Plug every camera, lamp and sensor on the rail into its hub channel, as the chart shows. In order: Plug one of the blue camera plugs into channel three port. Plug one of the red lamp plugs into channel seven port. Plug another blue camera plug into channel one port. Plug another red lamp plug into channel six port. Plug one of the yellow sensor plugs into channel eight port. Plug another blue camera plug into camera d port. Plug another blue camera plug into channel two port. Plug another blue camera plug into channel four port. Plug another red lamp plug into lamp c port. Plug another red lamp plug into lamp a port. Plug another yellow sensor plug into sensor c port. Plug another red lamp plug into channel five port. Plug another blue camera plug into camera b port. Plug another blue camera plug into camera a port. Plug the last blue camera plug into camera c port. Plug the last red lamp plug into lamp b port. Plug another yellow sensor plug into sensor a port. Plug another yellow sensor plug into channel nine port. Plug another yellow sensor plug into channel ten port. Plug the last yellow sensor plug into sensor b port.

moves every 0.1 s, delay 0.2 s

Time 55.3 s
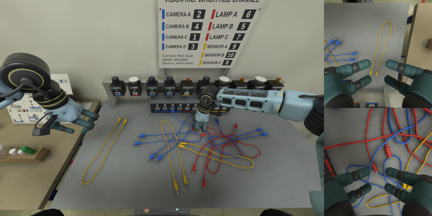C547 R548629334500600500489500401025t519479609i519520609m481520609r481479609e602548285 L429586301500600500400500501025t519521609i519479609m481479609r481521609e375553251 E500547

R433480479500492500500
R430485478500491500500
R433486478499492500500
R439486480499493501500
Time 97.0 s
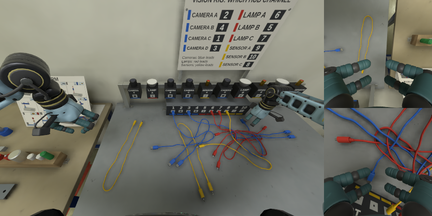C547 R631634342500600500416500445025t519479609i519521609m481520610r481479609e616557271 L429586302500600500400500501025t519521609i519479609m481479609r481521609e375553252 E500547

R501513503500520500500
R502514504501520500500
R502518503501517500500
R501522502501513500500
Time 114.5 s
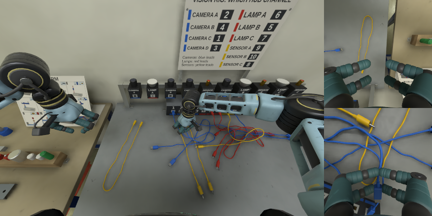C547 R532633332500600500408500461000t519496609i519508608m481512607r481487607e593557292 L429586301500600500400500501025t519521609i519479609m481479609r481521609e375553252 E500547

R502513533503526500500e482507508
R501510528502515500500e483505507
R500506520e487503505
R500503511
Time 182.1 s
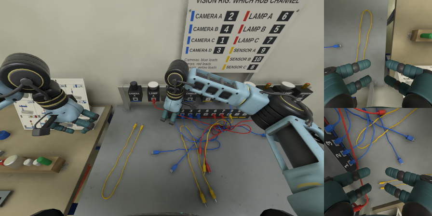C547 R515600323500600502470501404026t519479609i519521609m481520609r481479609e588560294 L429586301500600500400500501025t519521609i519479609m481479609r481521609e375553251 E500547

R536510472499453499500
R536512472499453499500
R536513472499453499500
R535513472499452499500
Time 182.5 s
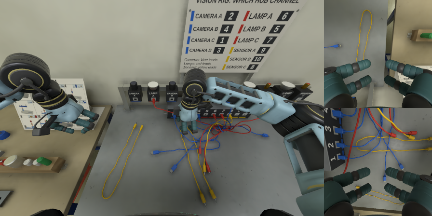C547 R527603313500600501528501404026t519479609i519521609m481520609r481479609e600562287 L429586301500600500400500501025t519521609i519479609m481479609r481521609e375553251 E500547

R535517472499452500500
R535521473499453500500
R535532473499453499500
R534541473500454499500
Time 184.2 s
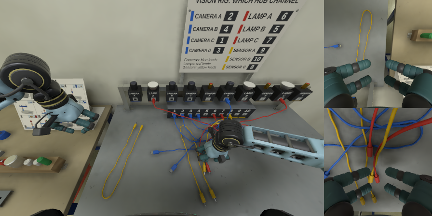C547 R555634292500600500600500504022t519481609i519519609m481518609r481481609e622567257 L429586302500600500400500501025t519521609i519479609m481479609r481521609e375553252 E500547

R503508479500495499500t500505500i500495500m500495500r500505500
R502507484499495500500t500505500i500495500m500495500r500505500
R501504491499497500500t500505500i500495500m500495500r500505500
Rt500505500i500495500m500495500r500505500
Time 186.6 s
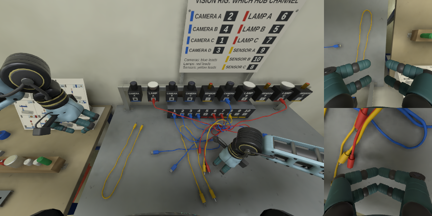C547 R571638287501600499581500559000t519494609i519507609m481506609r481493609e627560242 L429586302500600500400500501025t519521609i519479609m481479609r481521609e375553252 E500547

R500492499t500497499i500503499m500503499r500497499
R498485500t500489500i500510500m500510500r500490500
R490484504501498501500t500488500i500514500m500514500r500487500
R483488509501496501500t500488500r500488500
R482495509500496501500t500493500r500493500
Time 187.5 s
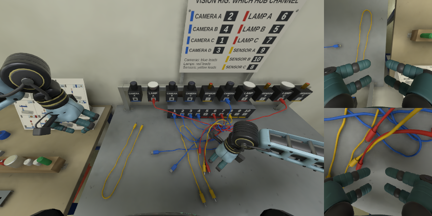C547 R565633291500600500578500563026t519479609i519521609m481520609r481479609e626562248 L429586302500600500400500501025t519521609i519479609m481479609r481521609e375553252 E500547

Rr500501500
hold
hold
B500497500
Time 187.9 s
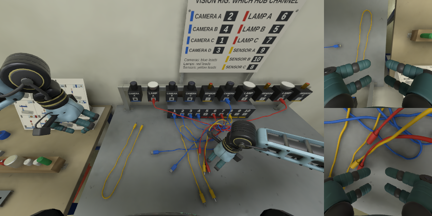C547 R564633291499600500578500563025t519480609i519520609m481521609r481479609e626562248 L429586302500600500400500501025t519521609i519479609m481479609r481521609e375553252 E500547

B499487500
R501500499 B499474500
B498462500
B498453499
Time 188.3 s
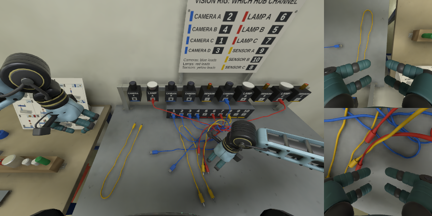C547 R565633291500600500578500563025t519480609i519520609m481521609r481480609e628562248 L430587302501600500400501501025t519521609i519479609m481479609r481521609e378553252 E500547

B497446499
B497443499
B498444500
B498448500
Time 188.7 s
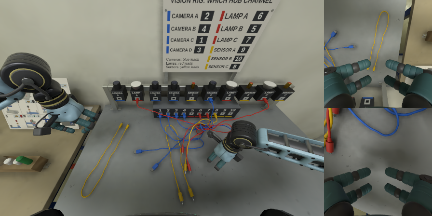C547 R564633291499600500578500563025t519480609i519520609m481521609r481480609e625562248 L429586302500600500400500501025t519521609i519479609m481479609r481521609e375553252 E500547

B498455500
B498466499
B499478499
hold
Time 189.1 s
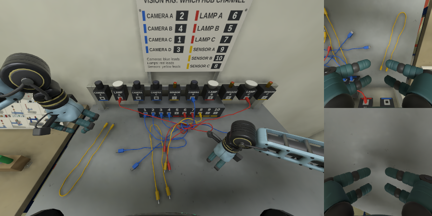C547 R563634291499600500578501563025t519480609i519520609m481521609r481480609e624562248 L428586302500600500400500501025t519521609i519479609m481479609r481521609e373553252 E500547

hold
hold
hold
hold
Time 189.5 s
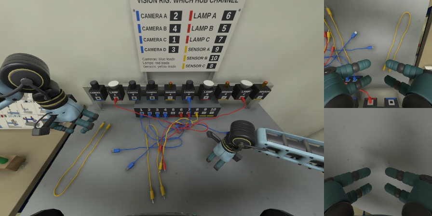C547 R564633291500600500578500563025t519480609i519520609m481521609r481480609e626563248 L429586302500600500400500501025t519521609i519479609m481479609r481521609e376553252 E500547

hold
hold
hold
hold
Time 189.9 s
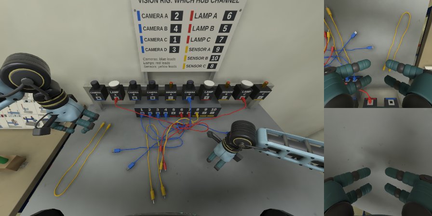C547 R564633291499600500578500563025t519480609i519520609m481521609r481480609e625562248 L429586302500600500400500501025t519521609i519479609m481479609r481521609e375553252 E500547

R487499500500503500500
R473498502500506500500
R454498504500510500500
R439497505500513500500
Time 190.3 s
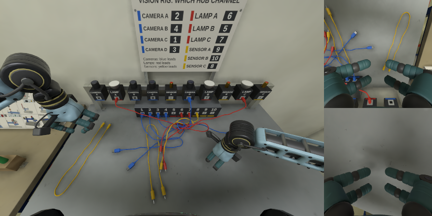C547 R560633292499600500580500560025t519480609i519520609m481521609r481480609e624564252 L429586302500600500400500501025t519521609i519479609m481479609r481521609e375553252 E500547

R430497502500516500500
R427498497501517500500
R428499487501518500500
R430500479501519501500e441525543
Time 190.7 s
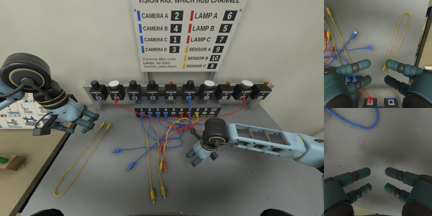C547 R537632293500600500589500545025t519480609i519520609m481521609r481480609e611575273 L429586302500600500400500501025t519521609i519479609m481479609r481521609e375553252 E500547

R436500474500519501500
R444501473500517501500
R459501478500513501500
R474501484501509501500
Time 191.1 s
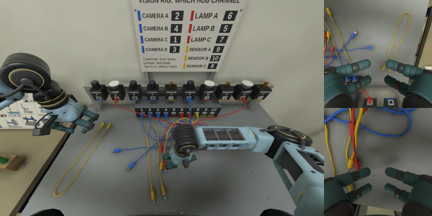C547 R514633285500600500597500524025t519480609i519520609m481521609r481480609e590584286 L429586302500600500400500501025t519521609i519479609m481479609r481521609e376553252 E500547

R487500491
R495500495500502501500
hold
hold
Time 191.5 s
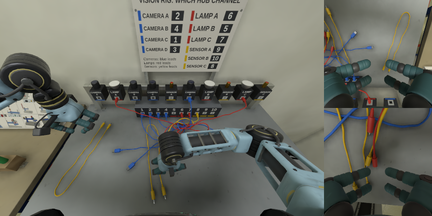C547 R507633281500600500599500516025t519480609i519520609m481521609r481480609e582587289 L429586302500600500400500501025t519521609i519479609m481479609r481521609e376553252 E500547

hold
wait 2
R502500499
hold
hold
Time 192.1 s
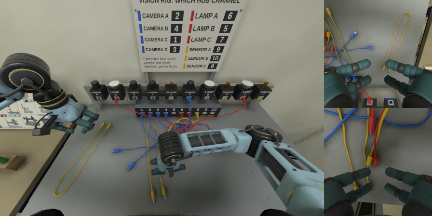C547 R506633281500600500599500516025t519480609i519520609m481521609r481480609e582587288 L429586302500600500400500501025t519521609i519479609m481479609r481521609e376553252 E500547

hold
R501504498t500505500i500495500m500495500r500505500
R500508498
R500515497500499500500t500505500i500495500m500495500r500505500
R500519497t500505500i500495500m500495500r500505500
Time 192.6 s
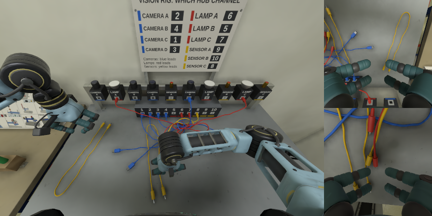C547 R507634281500600500599500516020t519482609i519518609m481519609r481482609e582587288 L429586302500600500400500501025t519521609i519479609m481479609r481521609e376553252 E500547

R500520497500499500500t500505500i500495500m500495500r500505500
R500519498t500505500i500495500m500495500r500505500
R500515499t500505500i500495500m500495500r500505500
R501510499t500505500i500495500m500495500r500505500
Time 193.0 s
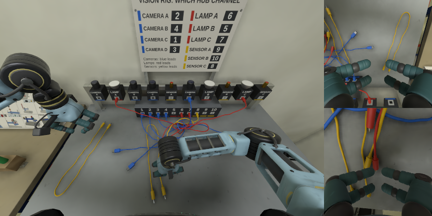C547 R506641281500600500599500517008t519488609i519512609m481513609r481488609e582589287 L429586302500600500400500501025t519521609i519479609m481479609r481521609e376553252 E500547

Rt500505500i500495500m500495500r500505500
Rt500504500i500495500m500495500r500505500
Rt500502499i500497498m500497498r500503498
Rt500503498i500495497m500495497r500505497
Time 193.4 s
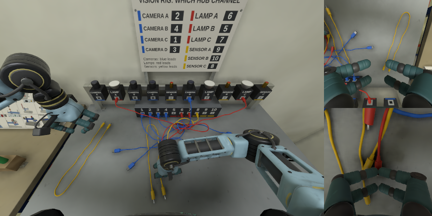C547 R506644281500600500599500517000t519494609i519508609m481507609r481493609e582590286 L429586302500600500400500501025t519521609i519479609m481479609r481521609e376553252 E500547

R501501499t500504497i500494496m500495496r500505496
Ri500494496m500494496r500506496
Ri500493496
Rt500504497i500493495m500493495r500506495
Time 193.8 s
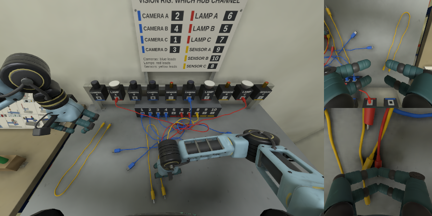C547 R506644281500600500599500517000t519495608i519506609m481506609r481494609e582590286 L429586302500600500400500501025t519521609i519479609m481479609r481521609e376553252 E500547

Rt500505497i500492495r500507495
Ri500492494m500492494
Rt500505496r500508494
Rt500505496i500491493m500492493
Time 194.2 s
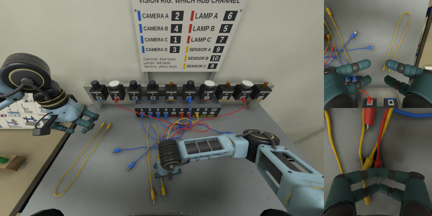C547 R506644281500600500599500517000t519495608i519506609m481506609r481495608e582590286 L429586302500600500400500501025t519521609i519479609m481479609r481521609e376553252 E500547

Rt500506496m500491493r500509493
Ri500490493
R503500499500497500500t500506495i500490492m500490492r500510492
R507500500500493500500t500507495i500489491
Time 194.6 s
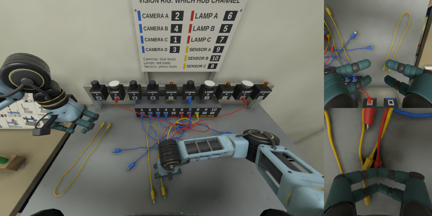C547 R506644281500600500599500517000t519495608i519506608m481506608r481495608e582590286 L429586302500600500400500501025t519521609i519479609m481479609r481521609e376553252 E500547

R513501501500488500500m500489491r500511491
R518501502500485500500t500507495i500488491
R521501503500482500500t500507494i500488490m500488490r500512490
R522501503500481500500t500508494i500487489m500488489
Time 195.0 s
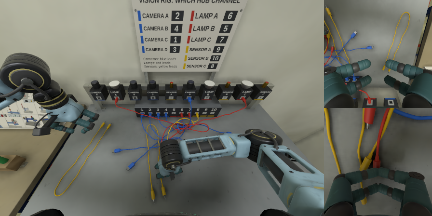C547 R509644281500600500596500526000t519496608i519506608m481505608r481495608e586588286 L429586302500600500400500501025t519521609i519479609m481479609r481521609e376553252 E500547

R521500503500482500500m500487489r500513489
R519500502500483500500t500508493i500486488m500487488r500513488
R516501502500487499500t500509493m500486488
R511501501500491499500t500507495i500489491m500489491r500510491
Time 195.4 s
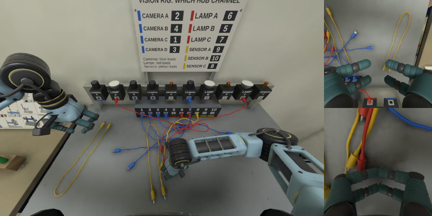C547 R516645282500600500588500547000t519496608i519506608m481505608r481495608e593584284 L429586302500600500400500501025t519521609i519479609m481479609r481521609e375553252 E500547

R506501500500495500500t500503498i500494495m500494495r500506495
Rt500500499i500499498m500499498r500500498
R502500499500499500500t500498500i500501499m500501499r500499499
R501500499m500501499r500499499
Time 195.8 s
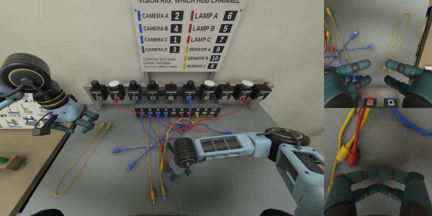C547 R520645283500600500582500557000t519495608i519506608m481506608r481495608e596583283 L429586302500600500400500501025t519521609i519479609m481479609r481521609e375553252 E500547

hold
R500499499
R500494499t500498500i500502500m500502500r500498500
R500487500t500491501i500509501m500509501r500491501
R497479505t500486501i500514501m500514501r500486501
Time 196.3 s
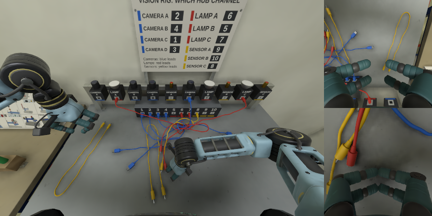C547 R520645283500600500582500557000t519493608i519507608m481507608r481493608e596583283 L429586302500600500400500501025t519521609i519479609m481479609r481521609e375553252 E500547

R492474511t500487501r500487501
R487476518t500493500
R484482522r500497500
R486489519
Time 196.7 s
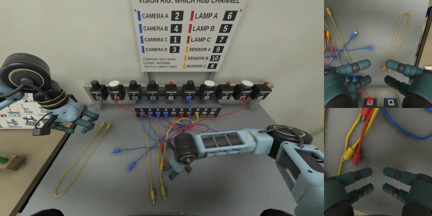C547 R518638285500600500582500557024t519479609i519520609m481520609r481480609e593580286 L429586302500600500400500501025t519521609i519479609m481479609r481521609e375553252 E500547

R491493514
R495496507
Rt500501500i500499500m500499500r500501500
hold
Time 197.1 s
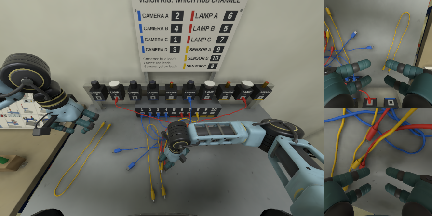C547 R513634292500600500582500557027t519478609i519522609m481522609r481479609e589579289 L429586302500600500400500501025t519521609i519479609m481479609r481521609e376553252 E500547

hold
hold
R499503492
R498505483
R495508473
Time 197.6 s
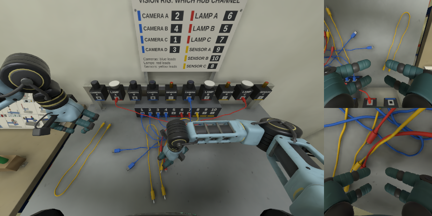C547 R513633292500600500582500557025t519479609i519521609m481521609r481479609e589579289 L429586302500600500400500501025t519521609i519479609m481479609r481521609e375553252 E500547

R494510468
R494510468
R495510472
R497515481
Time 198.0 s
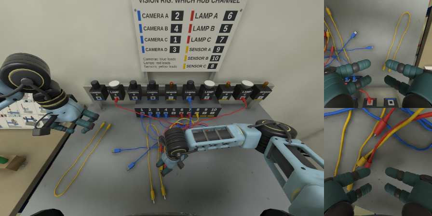C547 R511636283500600500582500557025t519479609i519521609m481521609r481479609e586582289 L429586302500600500400500501025t519521609i519479609m481479609r481521609e375553252 E500547

R499521491
R501523497
R502520499
R507513500
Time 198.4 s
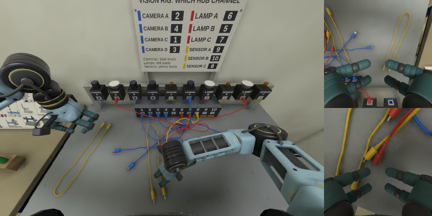C547 R510643278500600500582500557025t519479609i519521609m481521609r481479609e585586288 L429586302500600500400500501025t519521609i519479609m481479609r481521609e376553252 E500547

R513506502
R519501504
R522500506
R522500507
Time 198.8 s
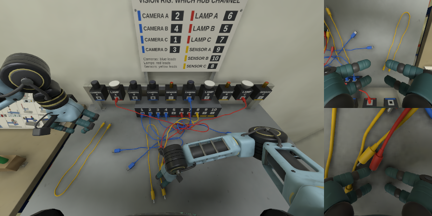C547 R512647278500600500582500557025t519479609i519521609m481521609r481479609e589586286 L429586302500600500400500501025t519521609i519479609m481479609r481521609e376553252 E500547

R518500507
R506500504
R493499502
R486499505
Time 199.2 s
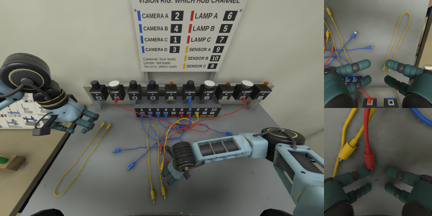C547 R519647281500600500582500557025t519479609i519521609m481521609r481479609e595583284 L429586302500600500400500501025t519521609i519479609m481479609r481521609e375553252 E500547

R486500508
R491500508
R496500506
hold
